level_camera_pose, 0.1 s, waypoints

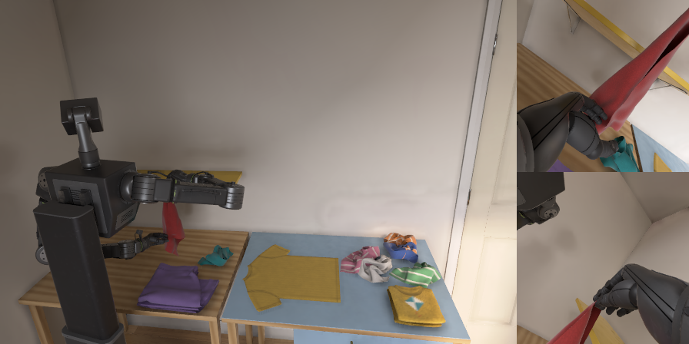R -456 655 1607, -77 57 27, -54 -82 19, 0, tips 11 38 105, 18 42 105, 3 38 105, -10 38 102, -23 40 92. L -479 904 1535, 92 26 31, 34 -10 -93, 36, tips 13 -15 104, 17 -63 105, 3 -64 105, -11 -64 102, -23 -66 92. Base. Camera 1906, -2 36 93, 100 5 0
R386664652423557527446418519000t500500500i500500500m500500500r500500500l500500500 L380726634592526531534490407036t500500500i500500500m500500500r500500500l500500500 B500500500

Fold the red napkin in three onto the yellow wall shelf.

R386664652423557527446418520000t503519493i499492497m500496498l500501500 L385726634592526531534490407036i500500501m500501500 B501500500
